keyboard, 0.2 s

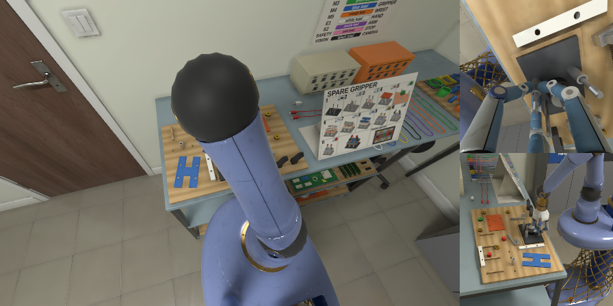R 11 663 352, 1 100 -2, 58 0 82, 9, tips 0 -13 145, 10 6 145, -11 6 146. Base. Head -15 57. Camera 728, 0 84 54, 100 0 0

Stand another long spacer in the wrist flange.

> f2 z19
